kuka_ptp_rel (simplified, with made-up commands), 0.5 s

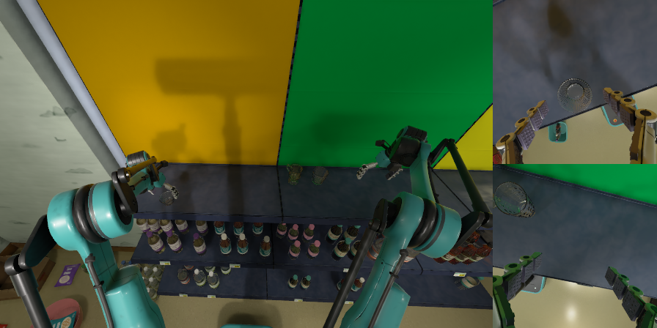R joints 32 50 98 6 81 -32, 672 -545 158, 17 0 -98, 1 -100 0, 116. L joints 24 38 125 6 81 -34, 613 407 70, 17 -3 -98, -17 -99 0, 104. Torso joints 486. Camera 60 2 799, 73 3 -68, 4 -100 0

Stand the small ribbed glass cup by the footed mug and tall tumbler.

R: PTP_REL {A1 0.03, A2 -0.09, A3 0.05, A4 0.02, A5 -0.01, A6 -0.04}
L: PTP_REL {A1 -0.17, A2 3.97, A3 4.47, A4 -0.02, A5 -0.04, A6 0.17}
